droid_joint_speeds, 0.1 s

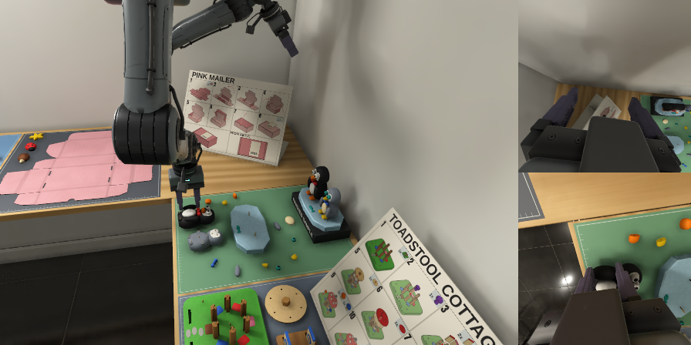R joints -6 38 -83 99 3 -61 -15, 43 -132 826, 0 0 -100, 99 12 0, 39. L joints -17 0 0 139 4 -87 -4, 410 252 1179, 56 0 -83, 0 -100 0, 94. Torso joints 681. Base. Camera 107 -920 1514, 15 79 -59, 99 -15 5

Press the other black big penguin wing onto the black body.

[0.00, 0.00, 0.00, -0.01, 0.00, 0.01, 0.00, 0.42, -0.01, -0.01, 0.00, 0.00, 0.00, 0.01, -0.01, 0.00, 0.003, 0.000, 0.000, 0.00]
